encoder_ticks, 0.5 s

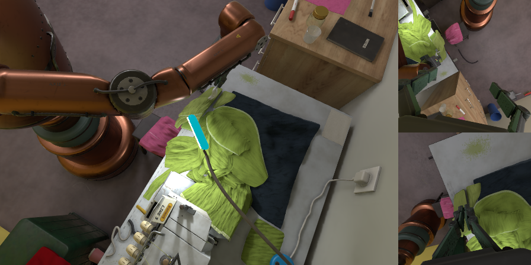R joints 79 34 -54 43 -110 98 -22, 720 -202 857, -9 -8 -99, 68 -73 0, 4. L joints 130 25 -98 49 131 -98 48, 677 -6 1206, 0 0 -100, 0 100 0, 138. Torso joints 345. Camera 495 -626 1592, 12 31 -94, 96 -28 3
2942,2435,1432,2536,796,3165,1803,4,3526,2335,933,2608,3536,938,2598,138,345

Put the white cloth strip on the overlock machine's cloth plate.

2869,2645,1428,2976,806,3163,2056,6,3527,2335,933,2606,3536,936,2597,138,344
